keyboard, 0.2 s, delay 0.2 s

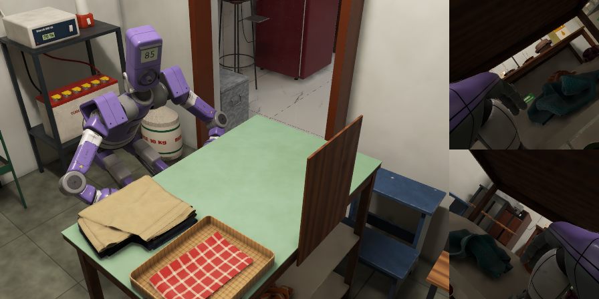R -191 1278 1356, 64 74 -22, 70 -68 -24, 50, tips 15 14 124, 21 79 125, 4 79 125, -12 80 122. L -7 1310 1545, 37 73 -58, -39 68 62, 65, tips 15 -7 124, 21 -87 125, 4 -87 126, -12 -87 122. Base. Camera 1766, -1 54 84, 100 2 0

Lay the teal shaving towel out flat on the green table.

R> d3 f2 s5 L> d3 f4 s5
